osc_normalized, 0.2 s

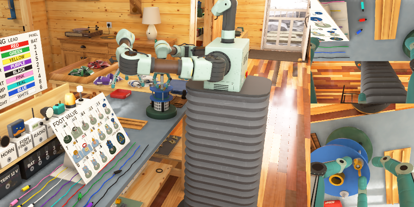R 425 -147 982, 0 0 -100, 62 79 0, 42, tips 0 -30 146, 25 14 146, -24 15 147. L 512 136 1083, 0 0 -100, 48 -88 0, 142, tips 0 88 144, 76 -44 143, -76 -44 143. Base. Camera -229 1597 1601, 35 -86 -36, -93 -37 -1

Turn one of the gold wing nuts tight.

[-0.021, -0.016, -0.003, -0.004, -0.006, 0.672, 0.41, 0.000, 0.007, 0.000, 0.000, 0.000, 0.000, 0.000, 0.000, 0.000, 0.000, 0.002, 0.000, 0.000, 0.000, 0.000, -1.00, 0.000, 0.000, 0.000, 0.000, 0.000, 0.000, 0.000, 0.000, 0.000, 0.000, 0.000, 0.000]
